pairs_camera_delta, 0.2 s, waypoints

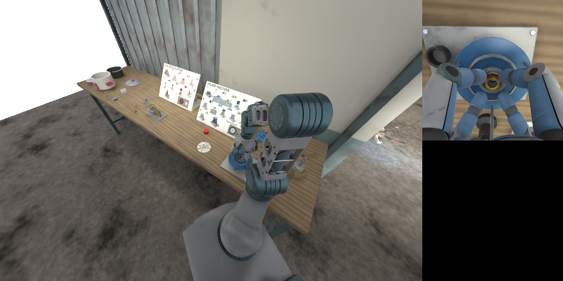R 169 82 793, 0 67 74, -16 -73 67, 31, tips 0 -26 158, 26 0 157, 0 25 157, -25 0 158. Base. Camera 733, 0 -67 -74

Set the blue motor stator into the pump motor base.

position x=+0 y=-14 z=-15 grip=+1 thumb thumb_x=+0 thumb_y=+0 thumb_z=+0 index index_x=+0 index_y=+0 index_z=+0 middle middle_x=+0 middle_y=+0 middle_z=+0 ring ring_x=-1 ring_y=+0 ring_z=+0 | base forward=+0 left=+0 turn_left=+0.0
